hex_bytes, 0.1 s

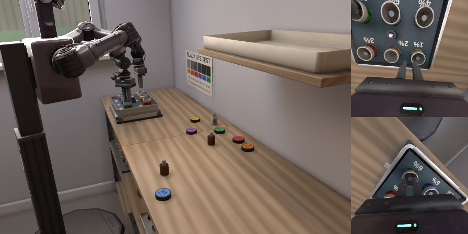R -305 467 1673, 1 100 0, -90 0 44, 15. L -243 439 1853, 1 100 0, -33 0 94, 15. Base. Camera 587, -2 33 94, 100 6 0

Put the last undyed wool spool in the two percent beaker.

80480378B800800800DC5800800800800800800DD1800800800
